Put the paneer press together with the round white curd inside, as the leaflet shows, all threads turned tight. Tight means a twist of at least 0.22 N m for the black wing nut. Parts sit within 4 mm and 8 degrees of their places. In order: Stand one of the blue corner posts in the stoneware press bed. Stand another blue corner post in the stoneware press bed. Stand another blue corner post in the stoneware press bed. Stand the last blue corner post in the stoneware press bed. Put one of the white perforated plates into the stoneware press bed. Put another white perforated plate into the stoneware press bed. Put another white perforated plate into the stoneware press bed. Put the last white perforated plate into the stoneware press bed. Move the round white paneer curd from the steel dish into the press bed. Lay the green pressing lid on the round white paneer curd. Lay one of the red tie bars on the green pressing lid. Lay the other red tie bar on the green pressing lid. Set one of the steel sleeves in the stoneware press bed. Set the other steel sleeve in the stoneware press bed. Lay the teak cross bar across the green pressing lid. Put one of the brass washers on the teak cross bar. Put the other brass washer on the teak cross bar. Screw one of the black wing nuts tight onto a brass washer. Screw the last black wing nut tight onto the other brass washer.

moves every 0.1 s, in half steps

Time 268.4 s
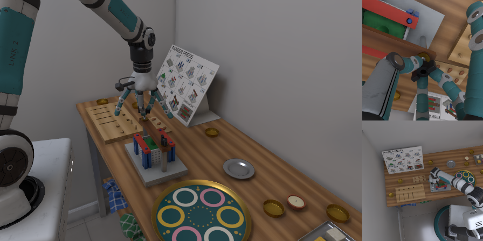C529 R469605458500600500508500600015t500486646i589471645m510513646r490513646l402468642e433491377

R499506497
R499504497
R499504497t500514492r506490493
hold
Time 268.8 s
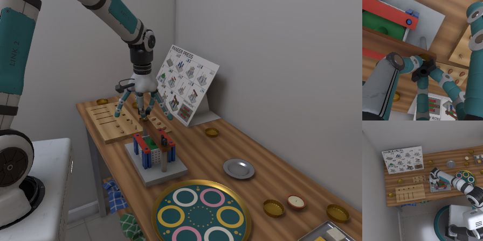C529 R469607457500600500508500600015t500486647i589471645m510513646r491513646l402468642e433491378

hold
hold
R499506497
R499514497
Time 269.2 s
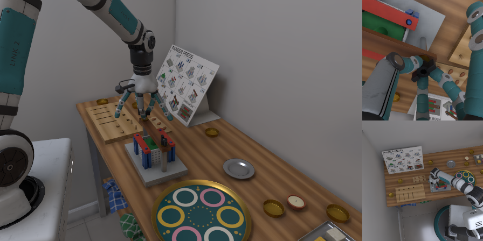C529 R469608457500600500508500600015t500486646i589471645m510513646r491513646l402468642e433491378

R499510497
R499502497r507489494
Rm493491494
hold
Rt500510494m495493496r505491495
Rt500503498m498498498r502497498l499500500
R499498497t500499500m501500500r500501500
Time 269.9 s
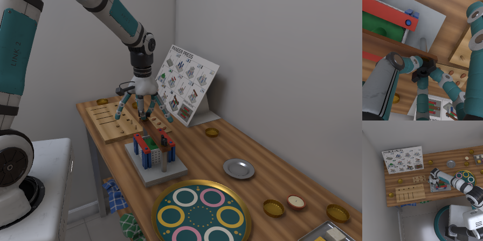C529 R469609458500600500507500600017t500486646i589471645m510514646r490514646l402468641e433492379

hold
Rt500499500m500501500r499501500
Rm500501500l501500501
Rt500497500m502503500r498502500l500500501
R499496497t500491500i508497496m505506500r496506500l495498497
R500492500t500488500i513496492m506508500r494508500l492497494
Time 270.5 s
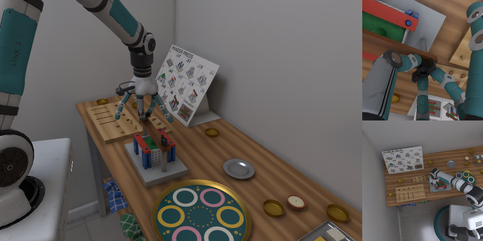C529 R469609457500600500507500600025t500481647i590471645m512517646r488517646l401468641e433491379

R500488511t500487500i517495489m507509500r493509500l491497493
R498486521t500491500i515495489m505507500r494507500
R482490525500496500500i511496491r497504500l495499496
R468496528500490500500i507498494m501501500
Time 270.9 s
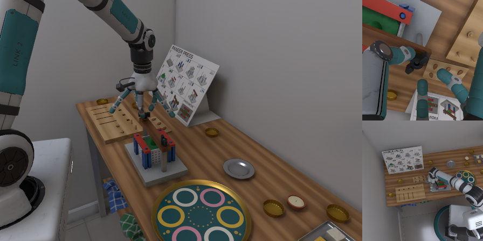C529 R469607461500600500507500600046t500469647i607465634m518525646r482525646l394465636e433492380

R474498535501488498500l496499497
R493498540501490498500i502499498l496499496
R516498536500490500500l496499496
R534498524502488501500t500504499
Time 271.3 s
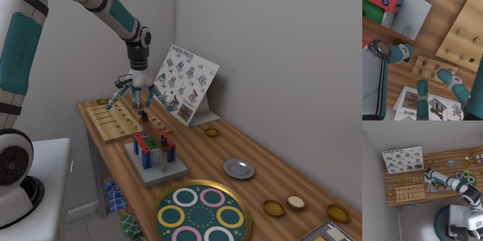C529 R465607470500600500498500600050t500465647i612463630m519526646r481526646l391465633e433495386

R543498499502488501500
R539498476500488500500t500503499i501500500
R522500459500488500500
R502500451501488498500t500498500
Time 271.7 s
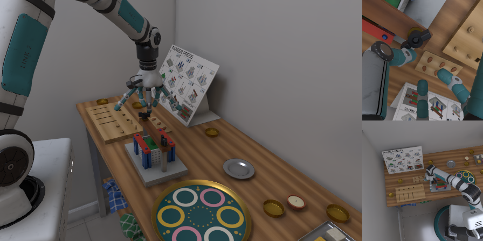C529 R473607467500600500489500599045t500473645i613463629m519526646r481526646l391465633e436495385

R478500457501490498500t500495501
R458500471500490500500t500494502
R451498494500488500500t500495502
R453498516500490500500t500496502
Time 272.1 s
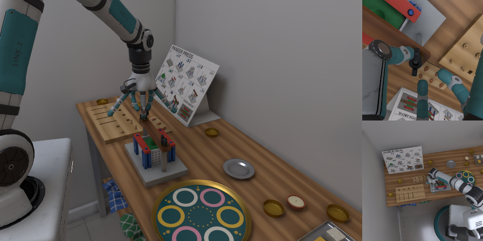C529 R466607461500600500481500598049t500467647i613463629m519526646r481526646l391465633e432492380

R470498533500490500500
R492498542500490500500
R516498536500490500500t500503499
R534500524502488501500t500505498
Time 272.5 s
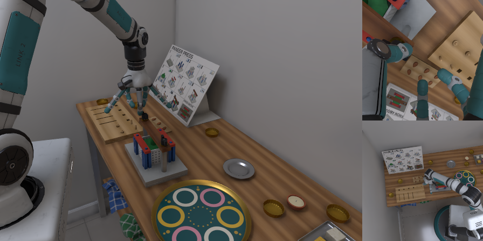C529 R463607469500600499474501596051t500464648i613463629m519526646r481526646l391465633e432495385

R546498503502488501500t500504499
R542498480502488501500
R524500460500488500500
R504500450500488500500
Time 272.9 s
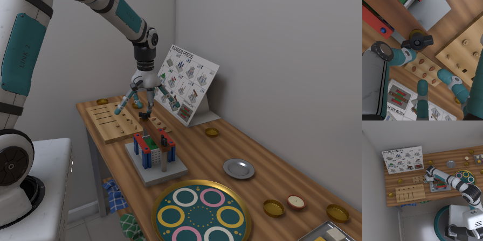C529 R471607467500600500465500594046t500472645i613463629m519526646r481526646l391465633e435495384

R481500454500488500500t500496501
R462500466500490500500t500495501
R450498489500490500500t500495501
R453498512500490500500t500497501
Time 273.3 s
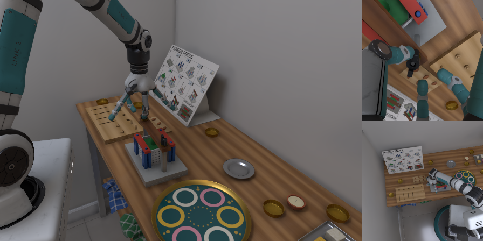C529 R465607461500600500457500591050t500466647i613463629m519526646r481526646l391465633e432492380

R471500532500490500500
R490500541500490500500t500502500
R513498537500488500500t500504499
R533498526503488499500t500505499
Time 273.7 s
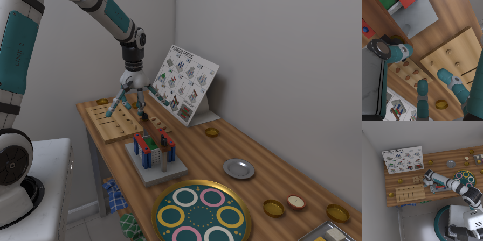C529 R461608468500600499450501587050t500466647i613463629m519526646r481526646l391465633e432494385

R546498503503488499500t500503499
R543498478500488500500
R527498459500488500500
R504500450502488501500t500497501
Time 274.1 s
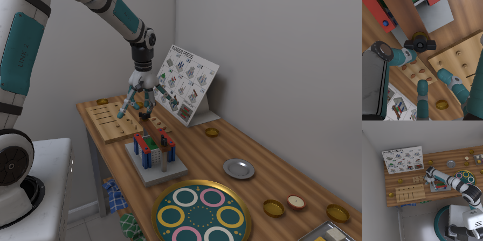C529 R469608467500600500444500583046t500472645i613463629m519526646r481526646l391465633e434494384

R479500455500490500500t500495502
R462498466500490500500t500495502
R453498488500490500500t500496501
R453498510500490500500
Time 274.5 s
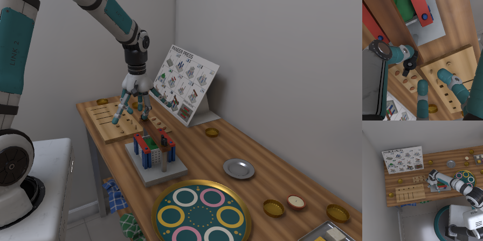C529 R463608460500600500436500577050t500466647i613463629m519526646r481526646l391465633e431491379

R469500531500488500500
R489500541500488500500t500503499
R513498537500490500500t500504499
R534498528502490501500t500504499
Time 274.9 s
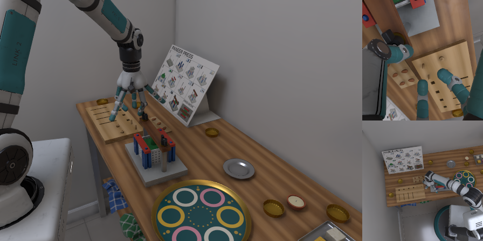C529 R460608467500600500430500572050t500466647i613463629m519526646r481526646l391465633e431494384

R544498504502488501500
R542498480500488500500
R528500460501488498500t500498501
R509500450501488498500
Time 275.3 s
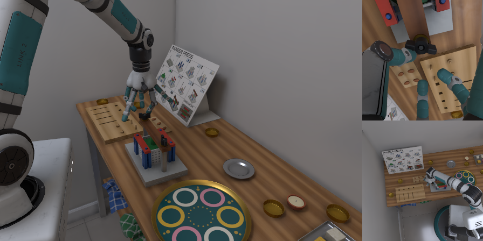C529 R467608465500600500424500566046t500472645i613463629m519526646r481526646l391465633e434494383

R484498453500490500500t500496502
R465500463500490500500t500496502
R472500478t500497501
Rt500499500
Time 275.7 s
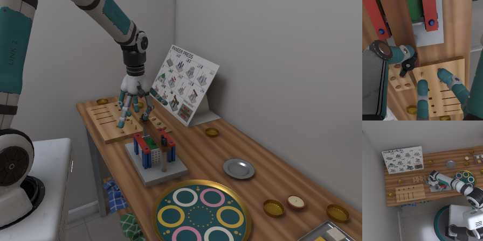C529 R463608457501600500420500560050t500466648i613463629m519526646r481526646l391465633e431490377

hold
hold
R508500495t500502499
R520500493
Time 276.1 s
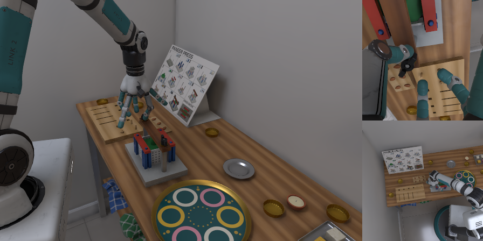C529 R464608457500600500420500560050t500466647i613463629m519526646r481526646l391465633e431490377

R529502498
R526502506
R516502504
hold
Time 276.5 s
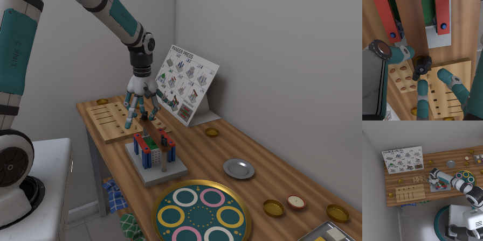C529 R469609458500600500420500560049t500467647i613463629m519526646r481526646l391465633e433492379

hold
hold
R498498499500496500500t500504500m499498501r502498500l496498496
R498498499500492500500t500505500m498497501r503496500
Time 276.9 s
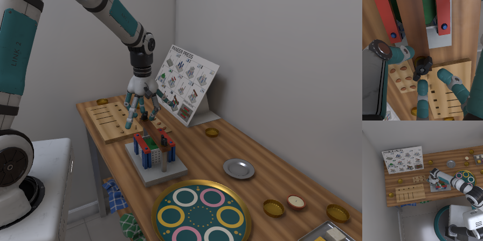C529 R469609458500600500420500559048t500468647i613463629m519526646r481526646l391465633e433492379

R499498497500492500500t500505500
R499500497500492500500t500505500m497496500r502496500
R499500497500492500500t500505500m496495500r503496500
R499500497500492500500t500505500m496495500r503496500
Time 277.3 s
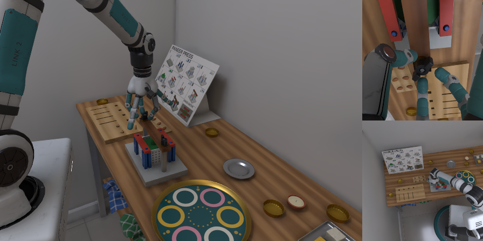C529 R469609458500600500416500554036t500475647i613463629m516521647r484521647l389464631e434492379

R499498497500492500500t500505500m496495500r503496500
R501498498500492500500t500505500m496495499r503496500
Rt500505500m496495499r503496500
R499500497t500505500m497495500r503496500
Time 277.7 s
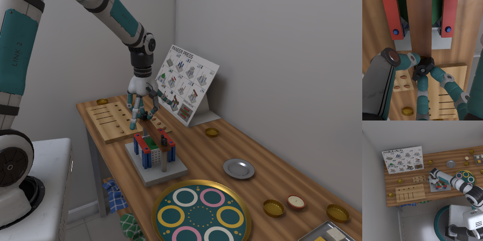C529 R469609458500600500413500550024t500481647i613463629m511516647r488517647l389464631e434492379

Rt500505500m497496500r503496500
Rt500505500m497496500r503496500
Rt500500499r503496500
R499500497502506501500t500504498m498497498r502497498
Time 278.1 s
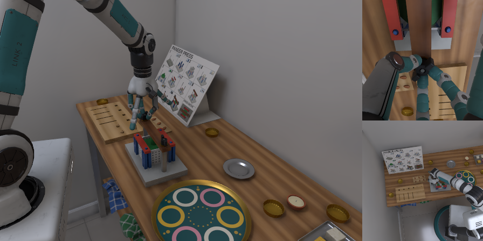C529 R469610458500600500413500550017t500484648i613463629m509513648r490514648l389464631e434492379

R499500497502544501500t500513493i497501503m493491494r506491494l501500501
R501500498500584500500t500520488i494502505m490486490r509487490l504501503
R501498498500602500500t500517490i494502505m491488491r508488491l507502506
R498498499500606500500t500518489i494502505m489487490r508486491l507502505
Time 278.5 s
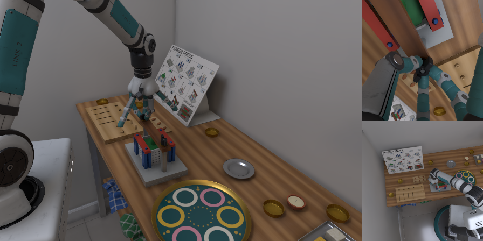C529 R469610458500600500449500586014t500486646i608465634m510511647r492514646l393465634e434492379

R499498497500608500500t500519488i494502505m488486489r508484490l506502505
R499498497500608500500t500520487i494502505m487486488r509484489l506502505
R499498497500608500500i494502504l506502504
R499498497500606500500i494502504l503501502
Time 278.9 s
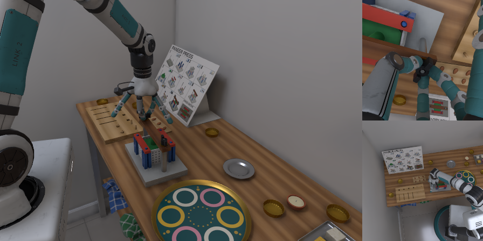C529 R469610458500600500527500596013t500486646i602467639m509511646r492513646l400467640e434492380

R499498497502606501500l502501501
R499496497502606501500i494502503l503501502
R499496497500608500500
R499498497500608500500
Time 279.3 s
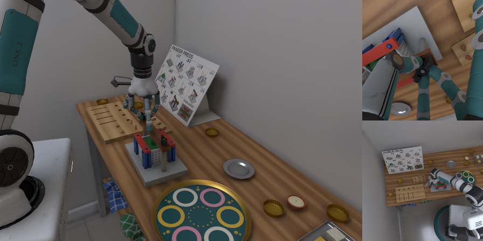C529 R469610458500600500588500547013t500486646i594469643m510511646r493514646l403468642e434492380

R499496497500606500500i495502502r507483489
R499496497500608500500
R501498498500608500500i496501502m484487488r504481489
R500496500502604501500
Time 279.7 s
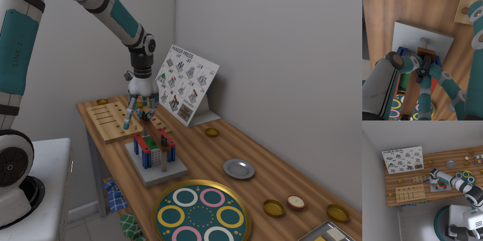C529 R469610458500600500595500470014t500486646i590471644m512509646r496515645l405469643e434492380

R500496500502590501500t501520487m482489488r501480490
R501496498500570500500
R499496497500538500500t501520487r498477490
R498496495501514498500t501520487m482492489
